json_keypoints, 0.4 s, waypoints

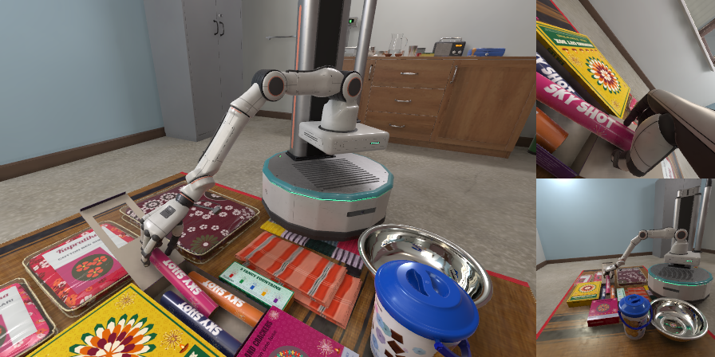R 279 -780 122, -4 -33 -94, 67 -71 22, 38, tips 21 26 176, 21 106 178, 9 63 97, -14 58 86, -31 57 78. Camera 987 -626 709, -86 28 -42, 30 95 2
{"arm": {"points": [283.2, -741.0, 235.5, 259.5, -759.8, 115.8, 298.0, -801.0, 128.7], "thumb": [21.2, 25.7, 176.2], "index": [21.5, 106.5, 177.9], "middle": [9.0, 63.1, 97.1], "ring": [-14.4, 58.2, 85.8], "little": [-31.2, 56.6, 77.8]}}

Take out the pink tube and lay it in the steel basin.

{"arm": {"points": [370.7, -663.2, 195.6, 341.4, -689.0, 78.5, 380.7, -729.6, 92.0], "thumb": [21.7, 26.2, 176.1], "index": [21.5, 106.9, 177.9], "middle": [9.0, 61.4, 105.4], "ring": [-14.4, 57.5, 93.2], "little": [-29.6, 56.0, 84.3]}}
